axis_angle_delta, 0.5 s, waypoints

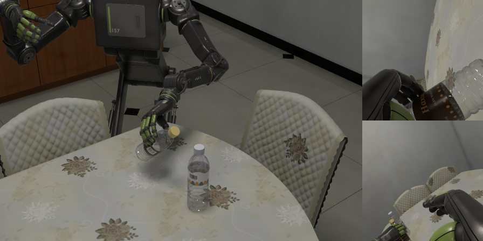R 524 -171 429, 3 94 -35, 99 1 12, 96, tips 15 -12 123, 21 106 124, 4 106 125, -13 107 122, -28 104 102. L 729 249 151, 66 30 -68, -61 75 -25, 54, tips 15 -9 125, 21 -77 125, 4 -78 125, -12 -78 122, -28 -75 109. Camera 2057 517 1079, -84 -12 -53, -15 99 1

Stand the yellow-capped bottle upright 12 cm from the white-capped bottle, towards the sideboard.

right position: 0.0 0.0 0.0; rotation: -0.16 -0.98 -0.10 0.1
left position: 1.7 3.1 0.1; rotation: 0.83 -0.55 0.13 20.9; gripper: 3.9; thumb: 0.0 -1.1 0.0; index: 0.0 0.6 0.0; middle: 0.1 0.3 0.0; ring: 0.0 0.2 -0.1; little: 0.0 0.0 0.0
